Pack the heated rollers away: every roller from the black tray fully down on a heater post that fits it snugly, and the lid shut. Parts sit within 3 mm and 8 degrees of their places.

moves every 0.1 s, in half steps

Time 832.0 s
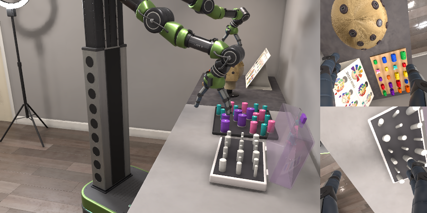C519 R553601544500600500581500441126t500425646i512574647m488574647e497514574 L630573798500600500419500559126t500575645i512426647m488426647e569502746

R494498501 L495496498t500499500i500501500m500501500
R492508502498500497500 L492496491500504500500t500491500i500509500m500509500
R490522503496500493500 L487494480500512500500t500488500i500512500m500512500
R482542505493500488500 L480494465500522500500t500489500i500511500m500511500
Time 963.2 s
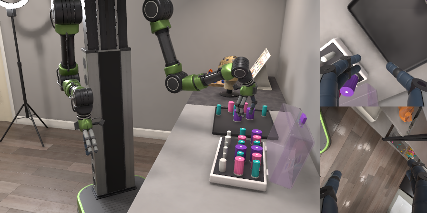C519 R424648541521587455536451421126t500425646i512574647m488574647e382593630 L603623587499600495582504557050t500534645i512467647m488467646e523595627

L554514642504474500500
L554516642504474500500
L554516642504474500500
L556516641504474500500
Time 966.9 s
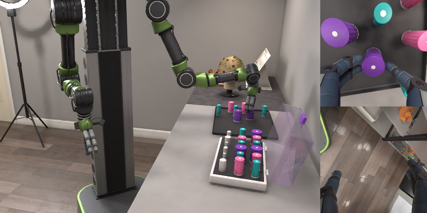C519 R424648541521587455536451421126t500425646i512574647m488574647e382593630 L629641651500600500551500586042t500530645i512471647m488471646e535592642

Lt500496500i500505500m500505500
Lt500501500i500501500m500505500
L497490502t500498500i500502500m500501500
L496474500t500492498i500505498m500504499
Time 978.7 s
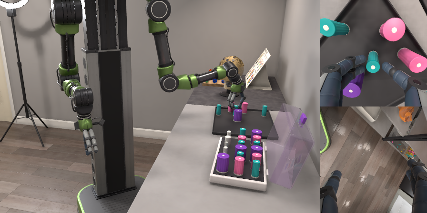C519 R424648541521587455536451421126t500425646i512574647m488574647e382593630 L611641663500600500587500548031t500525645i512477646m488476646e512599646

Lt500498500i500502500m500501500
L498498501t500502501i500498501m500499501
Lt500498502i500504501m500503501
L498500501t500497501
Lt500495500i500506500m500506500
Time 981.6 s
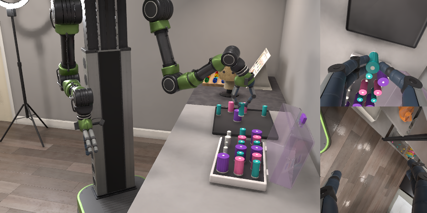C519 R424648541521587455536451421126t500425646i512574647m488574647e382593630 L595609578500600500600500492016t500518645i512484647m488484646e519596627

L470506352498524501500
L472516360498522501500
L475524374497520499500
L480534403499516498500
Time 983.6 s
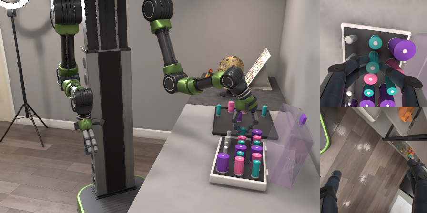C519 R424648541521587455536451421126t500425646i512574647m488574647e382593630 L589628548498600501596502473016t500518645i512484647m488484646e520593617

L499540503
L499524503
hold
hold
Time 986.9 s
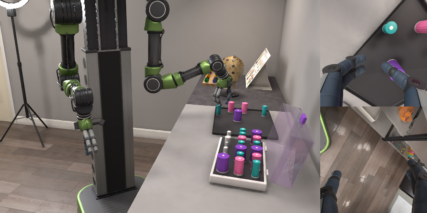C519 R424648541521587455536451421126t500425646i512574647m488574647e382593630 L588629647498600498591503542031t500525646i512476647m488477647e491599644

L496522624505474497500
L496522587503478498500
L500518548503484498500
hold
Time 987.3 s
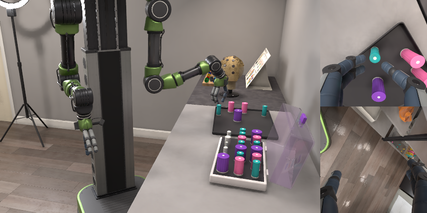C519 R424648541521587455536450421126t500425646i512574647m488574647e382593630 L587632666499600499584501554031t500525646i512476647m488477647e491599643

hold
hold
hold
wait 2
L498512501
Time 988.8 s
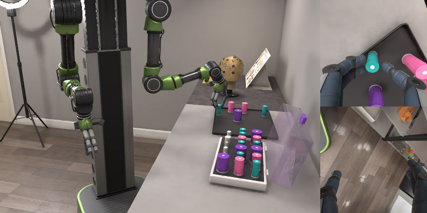C519 R424648541521587455536450421126t500425646i512574647m488574647e382593630 L588640667500600500583500556031t500524646i512476647m488477647e490599643

L498502501m500505500
Lt500494500i500506500
L498502501t500494500i500506500m500505500
Lt500495500i500506500m500505500
L497498499t500499500i500502500m500501500
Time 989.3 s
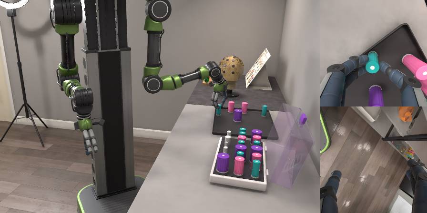C519 R424648541521587455536450421126t500425646i512574647m488574647e382593630 L588641668500600500583500556019t500518646i512482647m488482647e489599643

L497486499t500494498i500505498m500504499
L498476492500502500500t500489495i500508496m500507497
L493464456500506500500t500486493i500511495m500510496
L487460411500510500500t500487494i500510496
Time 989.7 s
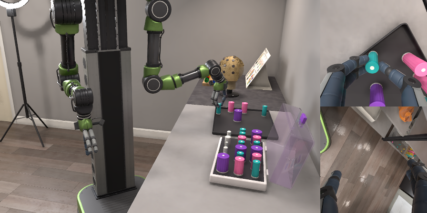C519 R424648541521587455536450421126t500425646i512574647m488574647e382593630 L587638666500600500583500555017t500517645i512483647m488482647e489599643

L478462375498514501500t500487495i500511496m500511496
L475466356498516501500t500488496
L474470352498518501500
L473472350498520501500
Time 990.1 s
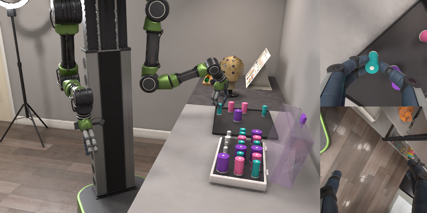C519 R424648541521587455536451421126t500425646i512574647m488574647e382593630 L584632645500600501587500549017t500517645i512483647m488482646e486599646

L474474352499522503500
L474472352499524503500
L475474349499524503500
L475474349498524501500
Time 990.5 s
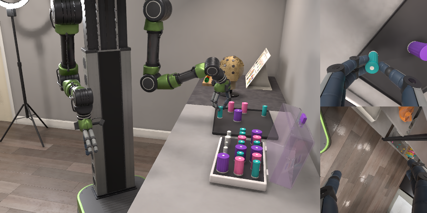C519 R424648541521587455536451421126t500425646i512574647m488574647e382593630 L580628622499600501593500537017t500517645i512483647m488482646e490599648

L474474347498524501500
L473474350499524503500
L472472348499524503500
L473472350499524503500
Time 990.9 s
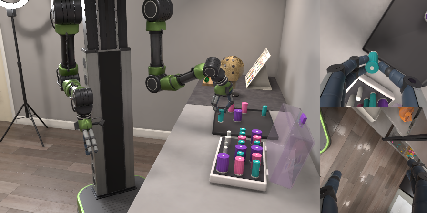C519 R424648541521587455536451421126t500425646i512574647m488574647e382593630 L576624598499600502597501525017t500517645i512483647m488482646e498600644

L474472347498524501500
L475474349498524501500
L473474350498524501500
L473474350498524501500
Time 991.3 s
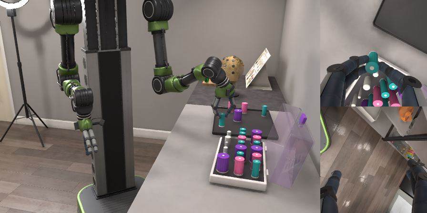C519 R424648541521587455536451421126t500425646i512574647m488574647e382593630 L572621577499600502599501514017t500517645i512483647m488482646e506598633

L473476350497524499500
L473478350497524499500
L473482350497522499500
L474486352497522499500
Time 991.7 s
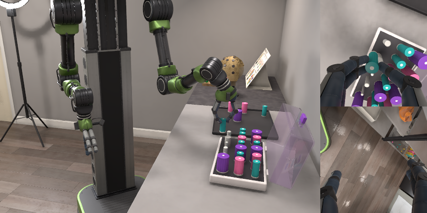C519 R424648540521587455536451421126t500425646i512574647m488574647e382593630 L568617553499600502600501500017t500517645i512483647m488482646e512595618

L476492351497520499500
L476494351497520499500
L476498351495518498500
L477500357495516498500
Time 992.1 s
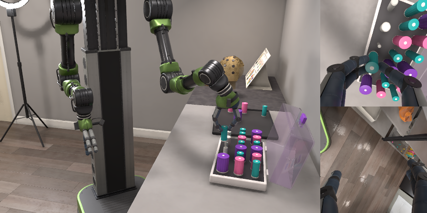C519 R424648540521587455536451421126t500425646i512574647m488574647e382593630 L564616525500600502599500488017t500517645i512483647m488482646e515588602

L481506389496514500500
L487510427497512499500
L494510464
hold
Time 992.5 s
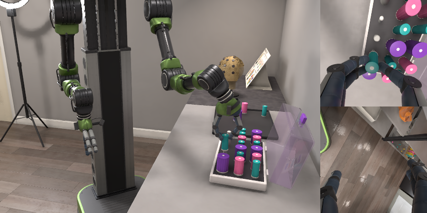C519 R424649540521587455536451421126t500425646i512574647m488574647e382593630 L562618510500600501598500481017t500517645i512483647m488482646e516582593

hold
hold
L499498503498500501500
hold
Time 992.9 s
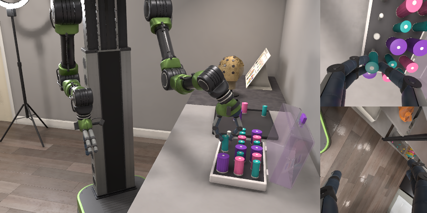C519 R424648541521587455536451421126t500425646i512574647m488574647e382593630 L562618510500600500598500481017t500517645i512483647m488482646e516582592

hold
hold
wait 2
L501500502
hold
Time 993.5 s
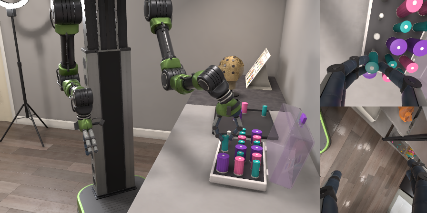C519 R424648541521587455536451421126t500425646i512574647m488574647e382593630 L562618510500600500598500481017t500517645i512483647m488482646e516582593

L502498503
hold
hold
hold
L498504501
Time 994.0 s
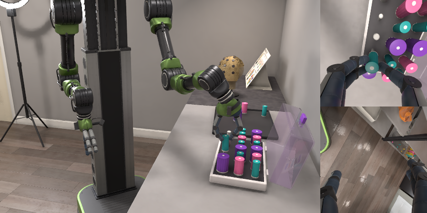C519 R424648541521587455536451421126t500425646i512574647m488574647e382593630 L562618510500600500598500481017t500517645i512483647m488482646e516582593

L497510502
L497516502
L497518502
L499524503
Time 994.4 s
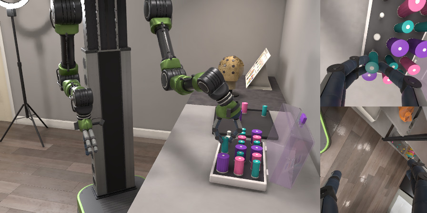C519 R424648541521587455536451421126t500425646i512574647m488574647e382593630 L562620510500600500598500481017t500517645i512483647m488482646e516582593

L501532502499500503500
L502544503498500505500
L504552503497500506500
L502550503
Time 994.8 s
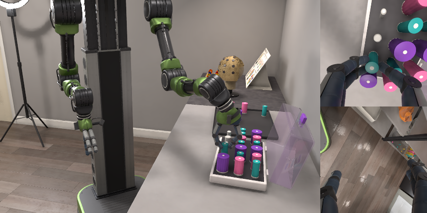C519 R424648541521587455536451421126t500425646i512574647m488574647e382593630 L562628510497600499598502481017t500517645i512483647m488482646e516583594

L502542503
L499526503
Lt500489496i500512496m500512495
hold
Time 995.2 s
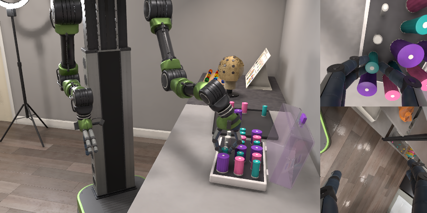C519 R424648541521587455536451421126t500425646i512574647m488574647e382593630 L562632510497600498598503481017t500517645i512483646m488483646e516583595

L499500503
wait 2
Lt500494498i500505498m500506498
L501498502t500499500i500501500m500500501
L501494502t500501500i500498500m500499500
L501488502t500503500i500497500m500497500
L499470503t500504500i500496500m500497500
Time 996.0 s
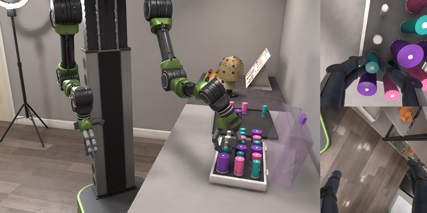C519 R424649540521587455536451421126t500425646i512574647m488574647e382593630 L562632510497600499598503481021t500519645i512481647m488481646e516584595

L499452507500498500500t500508500i500492500m500492500
L505442534499494498500t500511500i500489500m500489500
L515446567499492498500t500510500
L526458604501488497500t500506500
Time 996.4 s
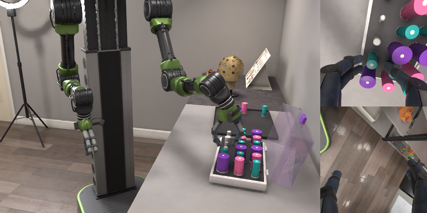C519 R424649540521587455536451421126t500425646i512574647m488574647e382593630 L563624514498600498598502483041t500530645i512471647m488471647e516585597

L536472626501484497500
L544486640501482497500i500499500
L548496643502480499500
L549502645502478499500
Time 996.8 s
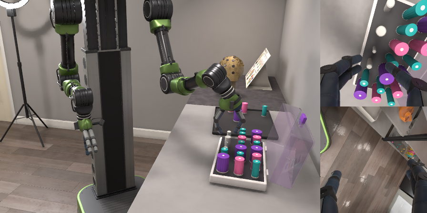C519 R424648541521587455536451421126t500425646i512574647m488574647e382593630 L569621532499600498600501490046t500532645i512469647m488469647e515592610

L551506644502476499500
L552508645502476499500
L552510645503474501500
L552512645503474501500
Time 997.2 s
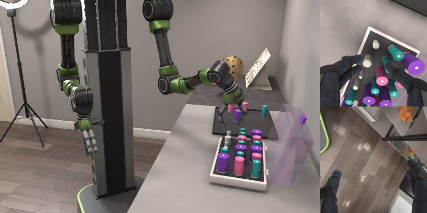C519 R424648541521587455536451421126t500425646i512574647m488574647e382593630 L577622555499600498600501503046t500532645i512469647m488469647e513596623

L553512644504474500500
L552514643503474498500
L552512643502472499500
L551514644502472499500
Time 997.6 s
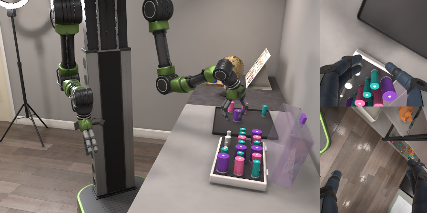C519 R424648541521587455536451421126t500425646i512574647m488574647e382593630 L587624580499600499598501520046t500532645i512469647m488469647e510598632

L549514645502472499500
L551514644501474497500
L549514645502474499500
L549514645502474499500
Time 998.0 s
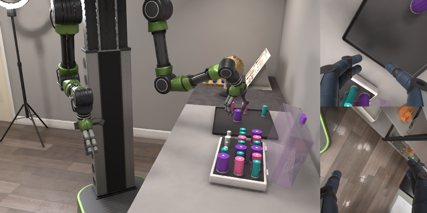C519 R424648541521587455536451421126t500425646i512574647m488574647e382593630 L595626603500600499594501534046t500532645i512469647m488469647e508599638

L549514645502474499500
L549516645503476498500
L550516642503478498500
L548518638502480499500
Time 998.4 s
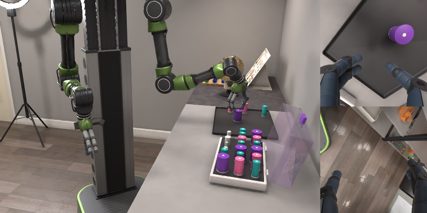C519 R424648541521587455536451421126t500425646i512574647m488574647e382593630 L603629626500600499589501546046t500532645i512469647m488469647e509599641

L545520630502482499500
L532522599502484499500
L521520562502488499500
L507514528502492499500
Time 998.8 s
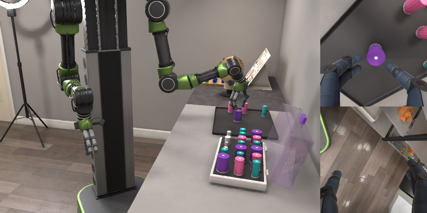C519 R424648541521587455536451421126t500425646i512574647m488574647e382593630 L609633643500600499584501554046t500532645i512469647m488469647e512598643

hold
L499502503
hold
hold
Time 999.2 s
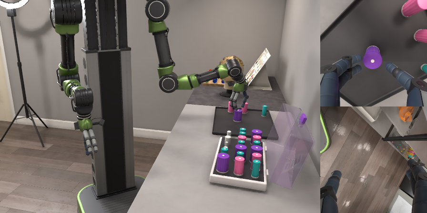C519 R424648541521587455536451421126t500425646i512574647m488574647e382593630 L610634644500600500583500556046t500532645i512469647m488469647e512598643

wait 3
L497498499
hold
L497498499
hold
hold
L497512499t500502500i500498500m500498500
L498524501
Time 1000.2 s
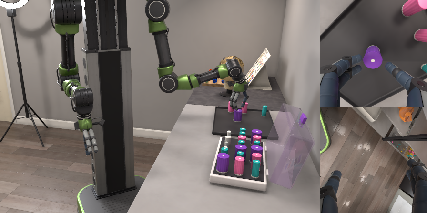C519 R424648541521587455536451421126t500425646i512574647m488574647e382593630 L610634644500600500583500556046t500532645i512469647m488469647e512598643

L498536501t500502500i500498500
L498536501
L498528501
hold
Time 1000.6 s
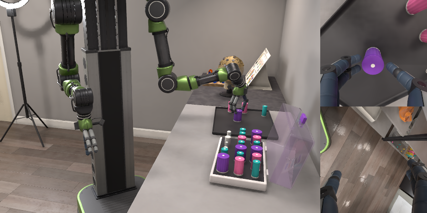C519 R424648541521587455536451421126t500425646i512574647m488574647e382593630 L610640644500600500583500556049t500534645i512467647m488467647e511599643

hold
hold
hold
L498500501t500496500i500504500m500504500
Lt500495500i500505500m500505500
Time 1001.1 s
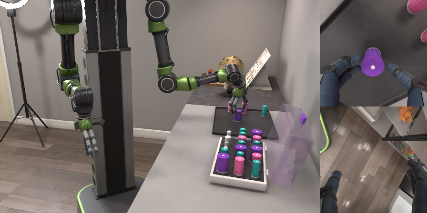C519 R424648541521587455536451421126t500425646i512574647m488574647e382593630 L610640644500600500583500556046t500532645i512469647m488469647e511599643

L498502501i500505500m500505500
Lt500495500i500505500m500505500
Lt500495500i500505500m500505500
L498496501t500501500i500501500m500501500
L497488499t500496499i500504499m500503499
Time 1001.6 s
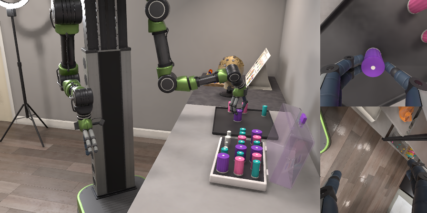C519 R424648541521587455536451421126t500425646i512574647m488574647e382593630 L610641644500600500583500556038t500528646i512473647m488473647e511599643

L497476495t500491497i500507498m500507498
L486464467500502500500t500486496i500510497m500509497
L474456432500504500500m500509498
L460454399500506500500i500510498m500510498
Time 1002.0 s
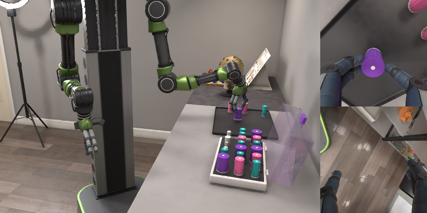C519 R424648541521587455536451421126t500425646i512574647m488574647e382593630 L608636640500600500583500555036t500527645i512474646m488474646e510599642

L451454379500506500500
L447456369500506500500
L447458365500506500500i500510497
L446460363500508500500
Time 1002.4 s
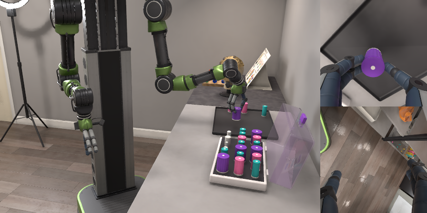C519 R424648541521587455536451421126t500425646i512574647m488574647e382593630 L601629620501600501585499552036t500527645i512474647m488474646e508599640

L448460362498508501500
L447460360498508501500
L447462360499508503500
L447462360499508503500
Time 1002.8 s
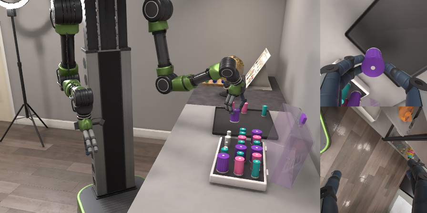C519 R424648541521587455536451421126t500425646i512574647m488574647e382593630 L592623598501600501587499549036t500527645i512474646m488474646e511598635

L445466361499508503500
L445466361498508501500
L445470361
L447476360498506501500
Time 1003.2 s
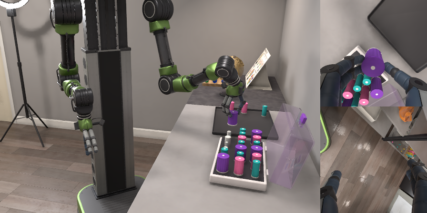C519 R424648541521587455536451421126t500425646i512574647m488574647e382593630 L584618576500600501589499545036t500527645i512474646m488474646e514596626

L447482360498506501500
L449490368498506501500
L452496382498506501500
L467504416
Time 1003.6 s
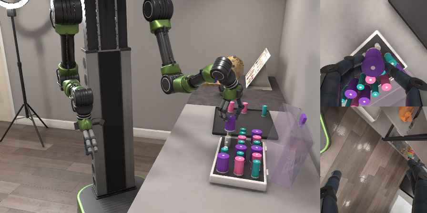C519 R424649540521587455536451421126t500425646i512574647m488574647e382593630 L576617554500600501591500542036t500527645i512474646m488474646e517592614

L479510450
L490510478497502499500
hold
hold
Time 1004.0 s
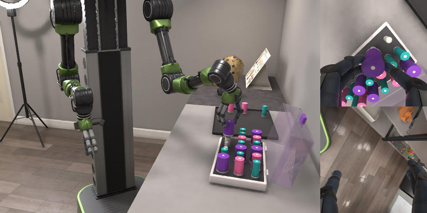C519 R424648541521587455536451421126t500425646i512574647m488574647e382593630 L573618547500600500591500541036t500527645i512474646m488474646e517591611

hold
hold
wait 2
L500498504
hold
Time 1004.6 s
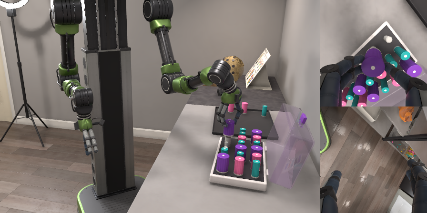C519 R424648541521587455536451421126t500425646i512574647m488574647e382593630 L573618547500600500591500541036t500527645i512474646m488474646e517591611

hold
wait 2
L497504499
L497510499
L497516499
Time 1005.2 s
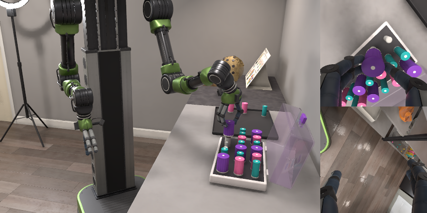C519 R424648541521587455536451421126t500425646i512574647m488574647e382593630 L573619547500600500591500541036t500527645i512474646m488474646e517591611

L498518501
L498524501
L499532503498500501500
L499544503
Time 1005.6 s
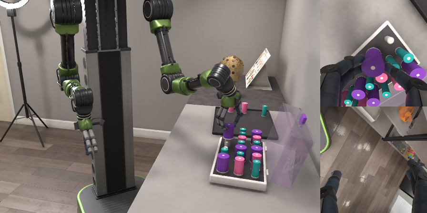C519 R424648541521587455536451421126t500425646i512574647m488574647e382593630 L573622547500600500591500541036t500527645i512474646m488474646e516592612

L499552503497500502500
L499550503
L499540503
L499524503
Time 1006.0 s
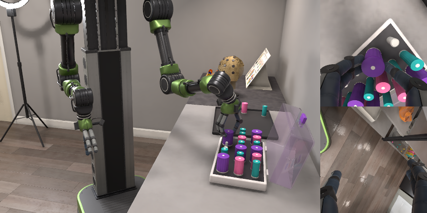C519 R424648541521587455536451421126t500425646i512574647m488574647e382593630 L573631547499600499591501541036t500527645i512474646m488474646e515593614

hold
L498504501
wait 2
L498500501t500491498i500507498m500507498
L498498501t500497500i500503500m500502500
L498494501t500501500i500499500m500499500
